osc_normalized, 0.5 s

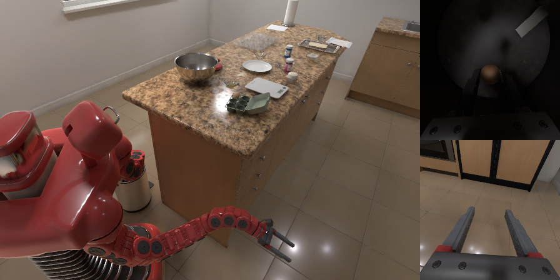R 825 -252 601, 77 -54 -35, -57 -82 0, 59. L 39 538 65, -1 -2 -100, 98 19 -1, 38. Camera 386 -666 1602, 14 75 -64, 99 -16 3

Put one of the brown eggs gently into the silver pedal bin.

[0.000, -0.001, 0.000, 0.000, 0.000, 0.000, -0.49, 0.001, 0.000, 0.000, -0.004, 0.001, -0.001, -0.29]
